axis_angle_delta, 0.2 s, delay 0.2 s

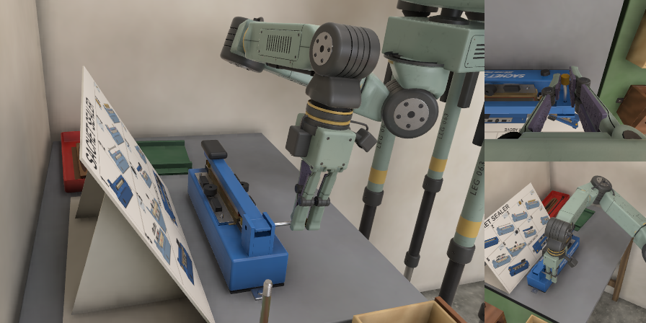R 606 168 869, 10 -2 -99, 19 98 0, 14. Base. Camera 986 619 1201, -47 -79 -40, -87 48 7

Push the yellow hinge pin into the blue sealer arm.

position: 0.9 -0.2 0.0; rotation: -0.06 -0.99 -0.11 0.1; gripper: 0.9
